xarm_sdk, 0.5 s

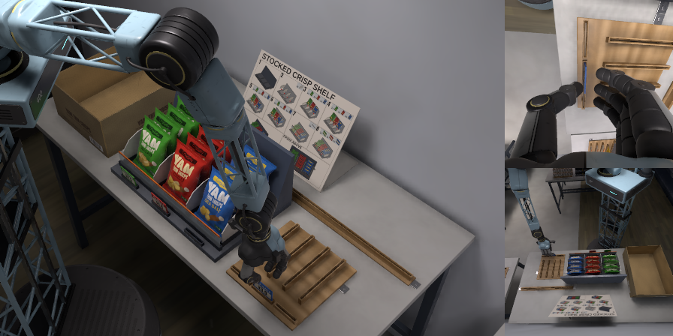R 683 -146 82, 6 9 -99, 66 74 11, 19, tips 0 -23 176, 30 20 178, 0 20 178, -30 21 178. Base. Camera 718 -1113 1472, -5 69 -72, 100 7 0
arm.set_servo_cartesian([683.3, -146.2, 82.0, 174.0, -0.7, 138.5])
arm.set_gripper_position(108)
arm.move_thumb(0.0, -22.6, 176.1)
arm.move_index(30.3, 20.5, 177.9)
arm.move_middle(0.0, 20.1, 177.8)
arm.move_ring(-30.3, 20.7, 177.8)
base.move(0.0, 0.0, 0.0)

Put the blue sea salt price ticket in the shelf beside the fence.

arm.set_servo_cartesian([688.5, -150.7, 57.8, 173.8, -0.2, 138.4])
arm.set_gripper_position(106)
arm.move_thumb(0.0, -22.3, 176.0)
arm.move_index(30.3, 20.9, 177.9)
arm.move_middle(0.0, 20.2, 177.7)
arm.move_ring(-30.3, 20.8, 177.8)
